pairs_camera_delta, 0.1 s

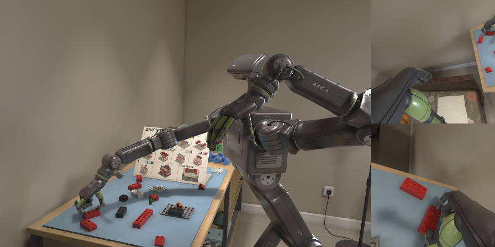R -389 369 1206, -3 98 18, -74 11 -67, 30, tips 16 16 108, 16 78 108, 6 44 67, -10 40 60, -21 39 54. L 121 53 761, -3 98 18, 97 -1 23, 96, tips 15 12 123, 21 -106 124, 4 -106 125, -13 -107 122, -28 -104 102. Base. Camera 1410, 3 -98 -18

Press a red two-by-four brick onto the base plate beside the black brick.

R: position x=+1 y=-13 z=-2 rotation rx=+0.0 ry=-0.1 rz=+0.0 grip=-15 thumb thumb_x=+0 thumb_y=+4 thumb_z=-1 index index_x=+1 index_y=-4 index_z=-1 middle middle_x=+0 middle_y=+0 middle_z=-2 ring ring_x=+0 ring_y=+0 ring_z=-1 little little_x=+0 little_y=+1 little_z=-1 | L: position x=+0 y=+0 z=+0 | base forward=+0 left=+0 turn_left=+0.0
